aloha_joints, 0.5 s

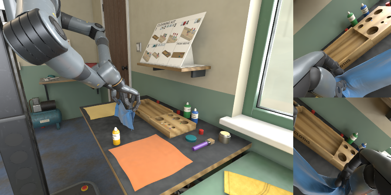R joints -12 64 -49 128 -11 -55 79, 373 -224 137, -1 1 -100, 100 -5 -1, 0, tips 13 54 117, 23 44 122, 6 61 123, -13 52 121. L joints 79 18 -110 101 -149 70 -59, 385 -45 109, 0 0 -100, -100 6 0, 0, tips 19 -50 118, 25 -61 125, 6 -57 124, -13 -52 121. Torso joints 848. Camera 37 -895 417, 52 80 -29, 84 -55 -1
[1.371, 0.320, -1.926, 1.755, -2.603, 1.225, -1.030, 0.00, 0.019, -0.050, 0.118, 0.025, -0.061, 0.125, 0.006, -0.057, 0.124, -0.013, -0.052, 0.121, -0.208, 1.114, -0.848, 2.230, -0.192, -0.954, 1.381, 0.00, 0.013, 0.054, 0.117, 0.023, 0.044, 0.122, 0.006, 0.061, 0.123, -0.013, 0.052, 0.121, 0.848]

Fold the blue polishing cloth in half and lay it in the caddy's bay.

[1.378, 0.326, -1.923, 1.762, -2.596, 1.226, -1.034, 0.00, 0.022, -0.070, 0.106, 0.023, -0.036, 0.114, 0.006, -0.046, 0.119, -0.013, -0.052, 0.121, -0.203, 1.118, -0.845, 2.237, -0.182, -0.958, 1.375, 0.00, 0.021, 0.074, 0.104, 0.022, 0.029, 0.113, 0.006, 0.055, 0.120, -0.013, 0.052, 0.121, 0.848]
